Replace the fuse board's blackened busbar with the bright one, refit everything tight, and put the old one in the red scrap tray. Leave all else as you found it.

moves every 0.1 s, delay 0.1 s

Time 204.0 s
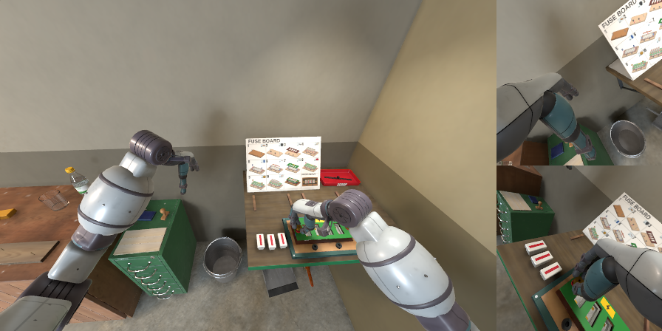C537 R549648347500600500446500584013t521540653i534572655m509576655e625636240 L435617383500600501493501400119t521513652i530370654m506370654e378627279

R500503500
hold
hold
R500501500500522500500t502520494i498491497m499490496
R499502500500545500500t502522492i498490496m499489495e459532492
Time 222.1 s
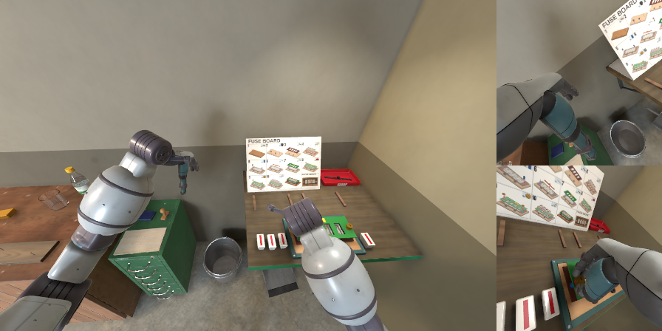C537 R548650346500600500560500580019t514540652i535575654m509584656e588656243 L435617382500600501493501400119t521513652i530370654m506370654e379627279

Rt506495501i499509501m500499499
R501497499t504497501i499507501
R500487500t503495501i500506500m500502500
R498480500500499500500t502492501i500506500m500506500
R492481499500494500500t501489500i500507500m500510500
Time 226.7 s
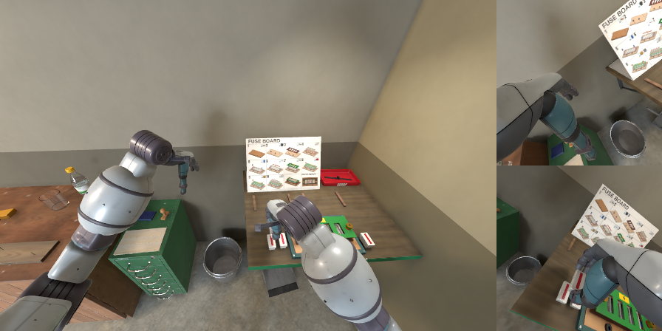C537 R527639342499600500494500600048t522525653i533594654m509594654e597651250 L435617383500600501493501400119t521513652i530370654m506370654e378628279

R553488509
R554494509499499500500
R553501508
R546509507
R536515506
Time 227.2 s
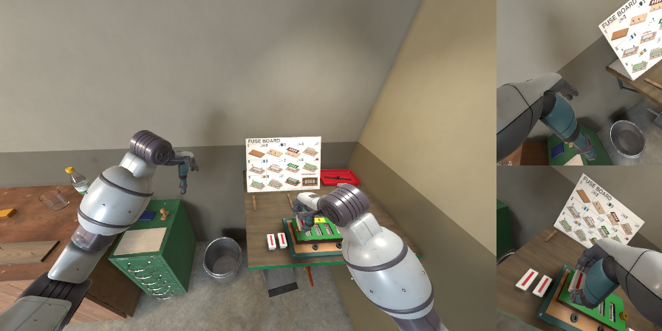C537 R553637347499600499493501600048t522525653i533594654m509594654e614644243 L435617383500600501493501400119t521513652i530370654m506370654e378628279

R519519503
R505518501
R499512500
hold
hold
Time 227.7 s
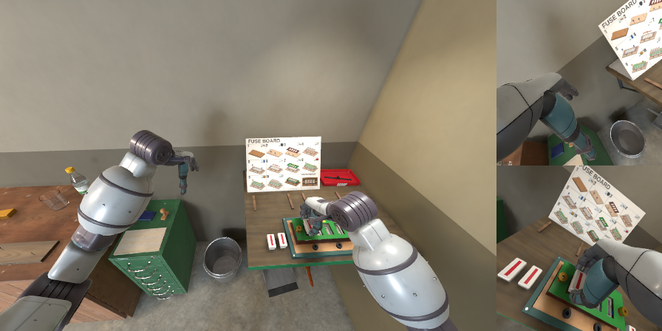C537 R558644348499600499493501600048t522525653i533594654m509594654e616644237 L435617383500600501493501400119t521513652i530370654m506370654e378627279

hold
R501501500
R501502500
R501507500
R500512500
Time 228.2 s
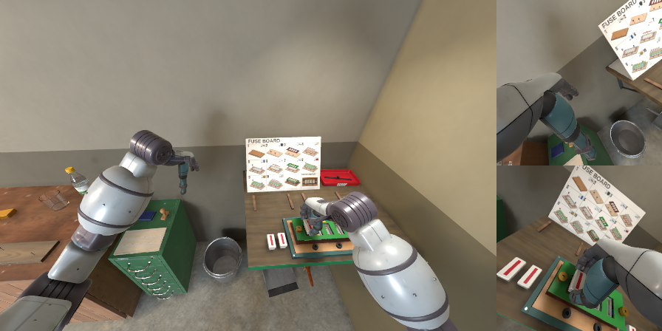C537 R559645348499600499493501600048t522525653i533594654m509594654e616644236 L435617383500600501493501400119t521513652i530370654m506370654e378627279

R500514500
R500511500
R500506500
hold
hold
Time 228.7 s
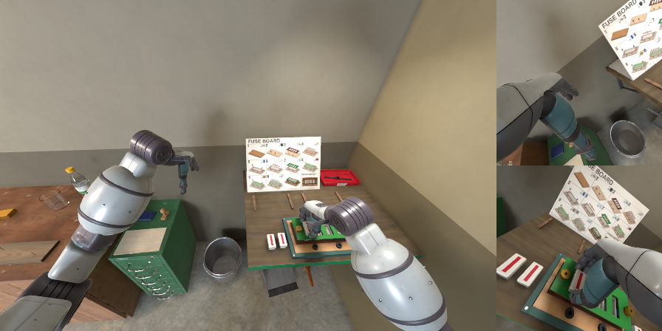C537 R559649348499600499493501600048t522525653i533594654m509593654e616645234 L435617383500600501493501400119t521513652i530370654m506370654e378627279

hold
R500506499
R499510498
R499512498
R500513498
R500512499499499501500
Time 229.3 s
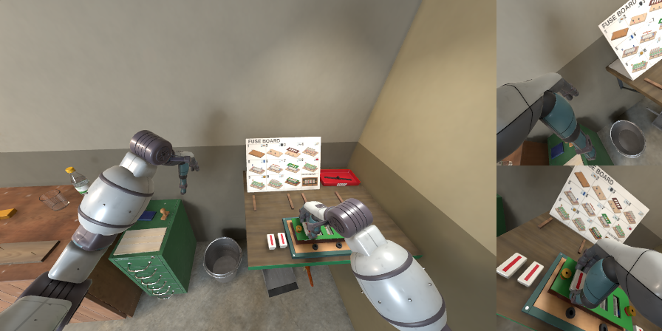C537 R559651348499600500493500600048t521525653i533593654m509593654e616645233 L435617383500600501493501400119t521513652i530370654m506370654e378628279

hold
R500510499498500500500
hold
hold
R500504499
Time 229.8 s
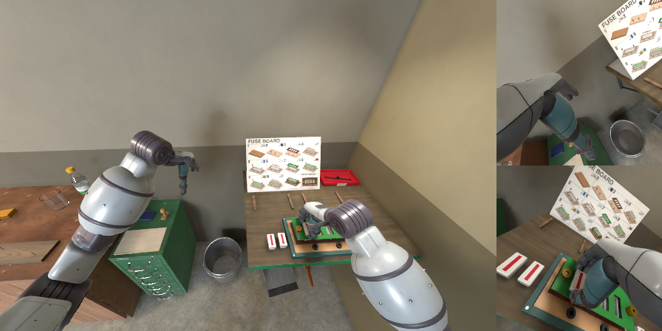C537 R559651348498600500492500600048t522524653i533593654m509593654e616645232 L435617383500600501493501400119t521513652i530370654m506370654e379628279

R500499499t502527494i499486498m500486497
R500498499t501509498i500495499m500495499
Rt500499500i499500500m500499500
Ri500501500m499500500
Rt500499500m500501500
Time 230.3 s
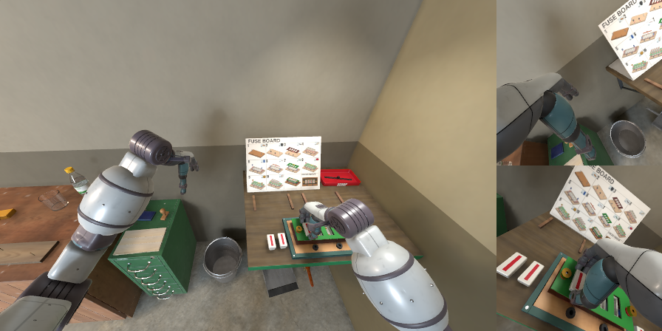C537 R558650348499600499492501600052t522523653i533595654m509595654e616645232 L435617382500600501493501400119t521513652i530370654m506370654e378627279

Ri500501500
Rt500498500i500502500m500502500
Rt500493500i500506500m500506500
Rt500494500i500506500m500506500
Ri500503500m500504500
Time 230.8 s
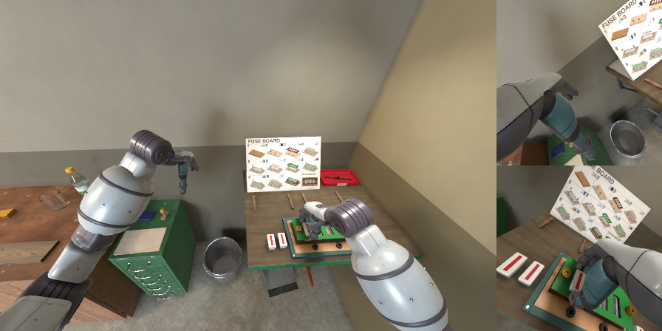C537 R558650348499600499492501600061t522518653i533600655m509599654e616645233 L435617383500600501493501400119t521513652i530370654m506370654e378627279

R500499499m500501500
R500490500i500498500m500498500
R499479500
R493473498
R485475496
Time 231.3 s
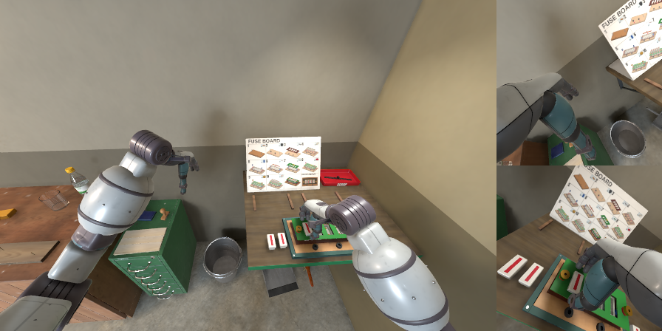C537 R558644347499600499493501600064t522516653i533600655m509600654e616644237 L435617383500600501493501400119t521513652i530370654m506370654e378627279

R472488493500500499500
R460501490
R455512489
R458516490501500500500
R467522492
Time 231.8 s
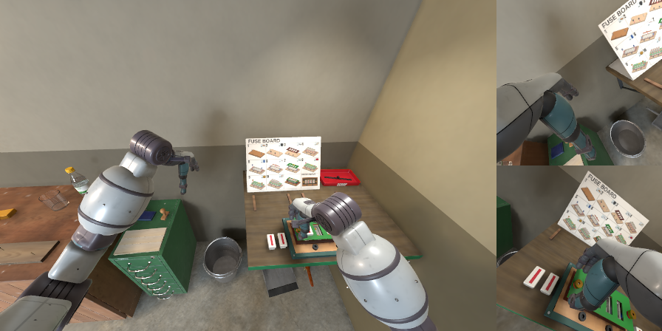C537 R541642343500600499493500600064t522516653i533600655m509600654e606649242 L435617383500600501493501400119t521513652i530370654m506370654e378627279

R477526493
R487524496500500500500
R495519499
R499511500
hold
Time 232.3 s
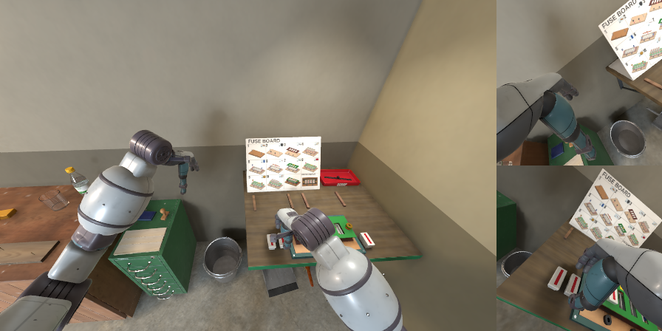C537 R532653341500600500493500600064t522516653i533600655m509600654e601652236 L435617383500600501493501400119t521513652i530370654m506370654e378627279

hold
hold
hold
R500506500
R500511500500501500500
R500512500
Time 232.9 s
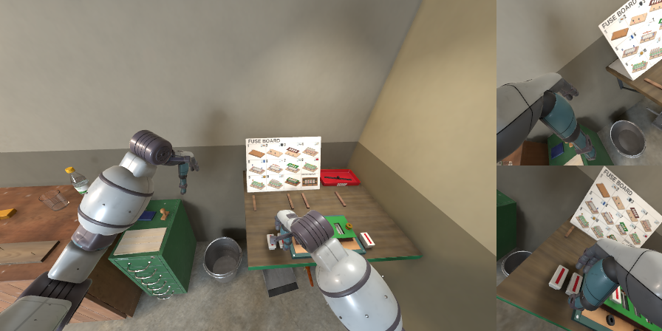C537 R532656341500600500493500600064t522516653i533600655m509600654e601652235 L435617383500600501493501400119t521513652i530370654m506370654e378627279

R500508500
R500505500
hold
hold
Rt500502500i500498500m500498500
Rt500505500i500495500m500495500 L500500500
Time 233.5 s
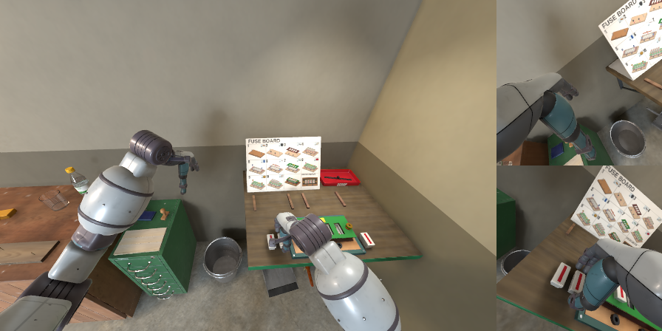C537 R532658341500600500494500600063t522516653i533600655m509600654e601652234 L435617383500600501493501400119t521513652i530370654m506370654e378627279

hold
Rt500505500i500495500m500495500
Rt500504500i500495500m500495500
Ri500495500m500495500
Rt500505500i500498500m500498500
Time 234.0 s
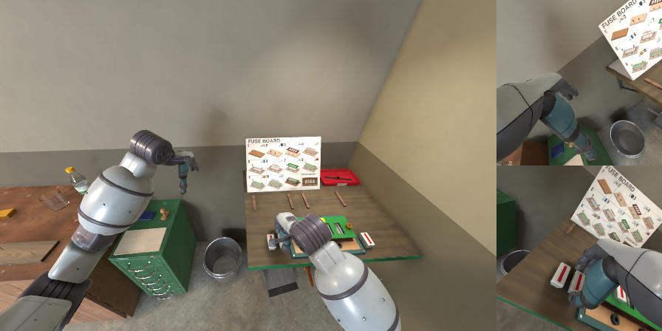C537 R532658341500600500494500600052t522520653i533593655m509593655e601652234 L435617383500600501493501400119t521513652i530370654m506370654e378627279

Rt501519497i500493499m500493498
Rt502533492i499486497m500487495
Rt503536491i499483497m500484495
R500498500t503536490i498481496m499481494
R500488500
R501477500
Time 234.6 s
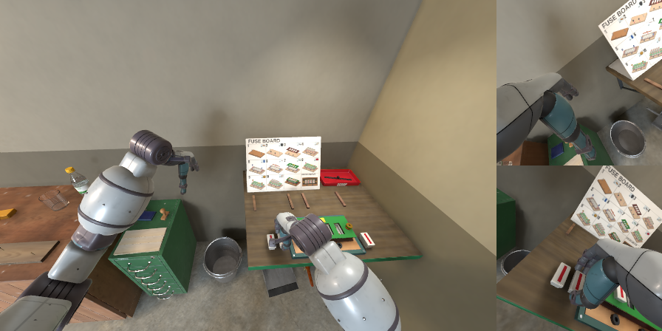C537 R532657341500600500494500600048t522523653i534592655m509592654e601652235 L435617383500600501493501400119t521513652i530370654m506370654e378627279

R506465501
R513460503e508491524
R524462505
R535470507499500500500
R542480508
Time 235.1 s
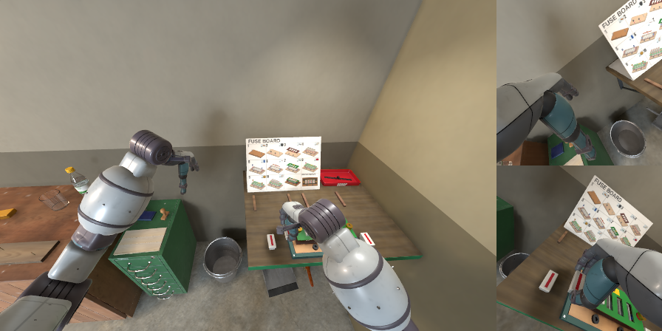C537 R540640342500600500494500600048t522523653i533592655m509592654e607648243 L435617383500600501493501400119t521513652i530370654m506370654e378627279

R545487509
R546496509499499500500
R545503510
R539510509
R531516506
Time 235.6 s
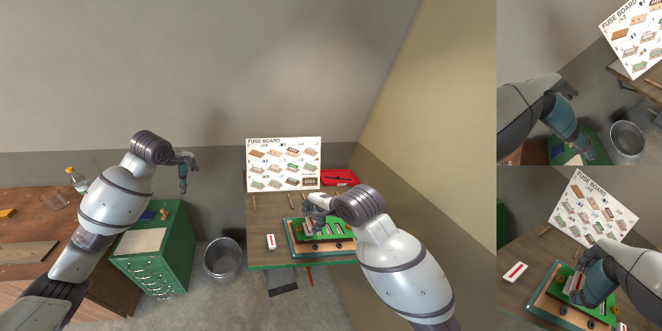C537 R562637347500600499493501600048t522523653i533592655m509592654e619641238 L435617383500600501493501400119t521513652i530370654m506370654e378627279

R518518503
R509516502500500500500
R502510501
hold
hold
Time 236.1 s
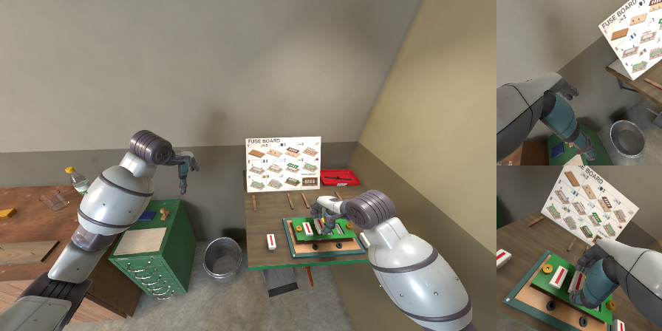C537 R569644349499600499493501600048t522523653i533592655m509592654e621641233 L435617383500600501493501400119t521513652i530370654m506370654e378627279

hold
R500501501
R500503502
R500507501
R500512500
R500513500
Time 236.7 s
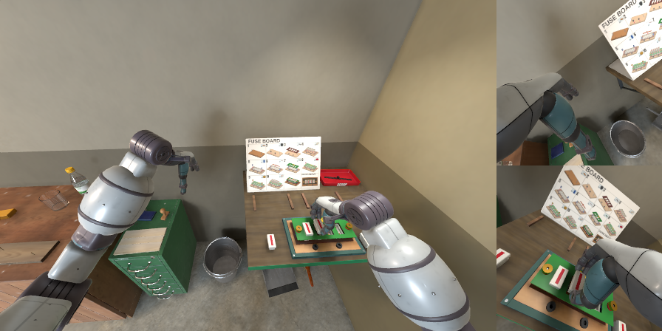C537 R569646349499600499493501600048t522523653i533592655m509592654e621641232 L435617383500600501493501400119t521513652i530370654m506370654e378627279

R500512500
R500507500
hold
hold
hold
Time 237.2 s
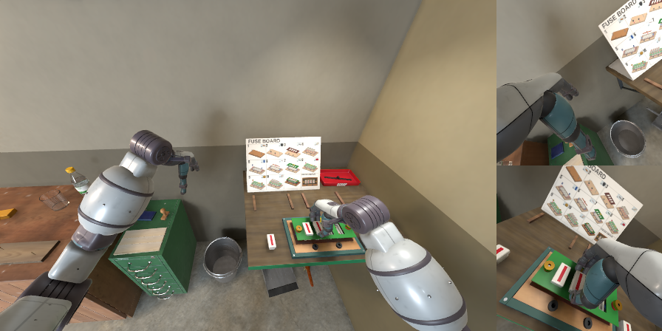C537 R570649350499600499493501600048t522524653i533592655m509592654e621642231 L435617383500600501493501400119t521513652i530370654m506370654e378628279

R500507499
R500511499
R500513499
R500514499499500501500
R500512499
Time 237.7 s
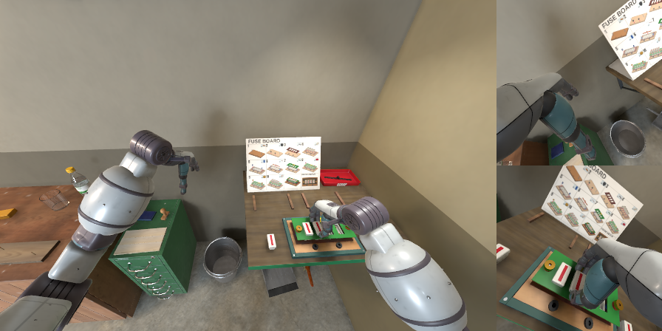C537 R570651350499600499493500600048t522523653i533592654m509592654e620642230 L435617383500600501493501400119t521513652i530370654m506370654e379628279

R500511499
hold
hold
R500504499
R500499499t502528494i499486498m500486497
R500499500t501509499i500495499m500495499
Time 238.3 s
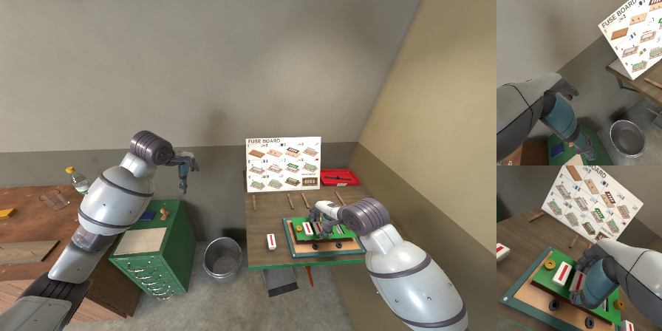C537 R570650349499600499493501600048t521523653i533592654m509592654e621642230 L435617383500600501493501400119t521513652i530370654m506370654e378628279

Rt500499500i500500499m500500499
Ri500501500m500501500
hold
Rt500500499i500501500m500501500
Rt500498500i500502500m500502500
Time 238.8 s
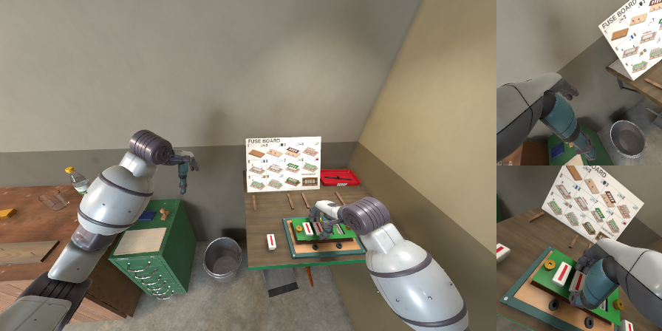C537 R569650349499600499493501600054t521520652i533595654m509595654e620642230 L435617383500600501493501400119t521513652i530370654m506370654e378627279

Rt500493500i500506500m500506500
Rm500506500
Rt500497500i500503500m500503500
R500498500
R500487500
R503476499
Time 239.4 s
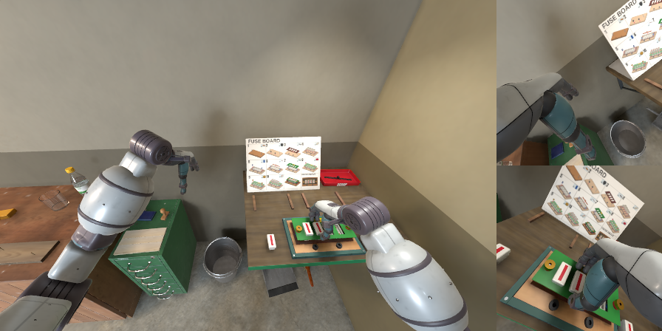C537 R569648349499600499493501600064t521515653i533600655m509600654e621642231 L435617383500600501493501400119t521513652i530370654m506370654e378627279

R519475497
R536481494
R549490492500500500500
R553496491e522485473
R554502492501500499500e518486471
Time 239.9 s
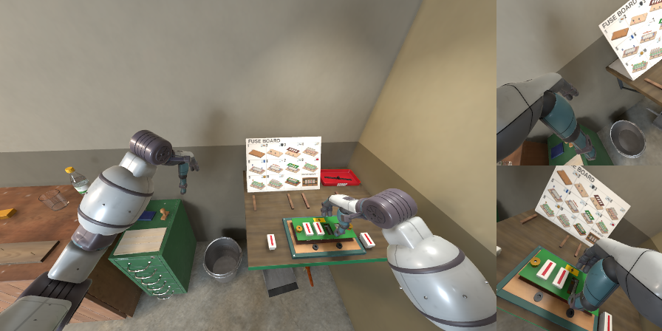C537 R585640347499600499492501600064t521515653i533600655m509600654e631634225 L435617383500600501493501400119t521513652i530370654m506370654e378628279

R552506492e516486471
R552509493e514486472
R550514492e510489474
R544519493e506493477
R535523495e501497481
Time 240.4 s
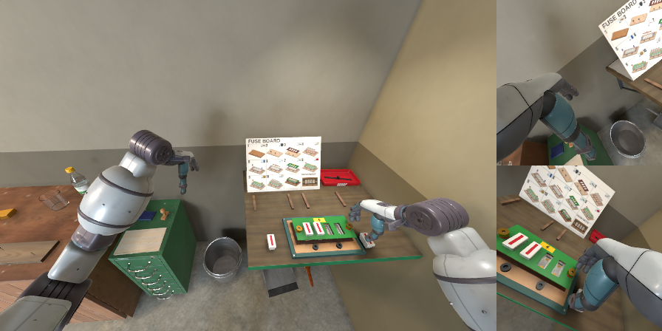C537 R612644343499600500492500600064t521515653i533600655m509600654e637628211 L435617383500600501493501400119t521513652i530370654m506370654e378628279

R521524497500500499500e497501487
R508520499
R500514500
hold
R500500500
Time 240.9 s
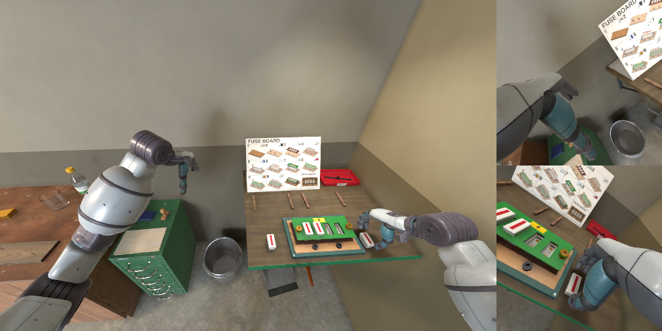C537 R620654342500600500492500600064t521515653i533600655m509600654e636629207 L435617383500600501493501400119t521513652i530370654m506370654e378627279

hold
hold
hold
R499506500
R499511499500501500500
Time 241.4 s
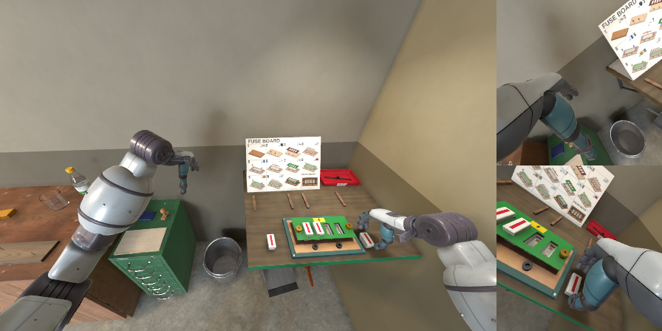C537 R620654342500600500492500600064t521515653i533600655m509600654e636629207 L435617383500600501493501400119t521513652i530370654m506370654e378627279

R500512499
R500508500
R500505500
hold
hold
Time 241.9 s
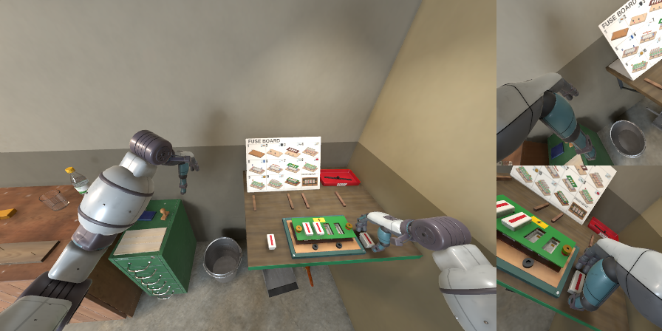C537 R620658342500600500493500600064t521516653i533600655m509600654e634631206 L435617383500600501493501400119t521513652i530370654m506370654e378627279

Rt500503500i500498500m500499500
Rt500506500i500495500m500495500
hold
Rt500505500i500495500m500495500
Rt500504500i500495500m500495500
Rt500499500i500495500
Rt500505500i500498500m500498500
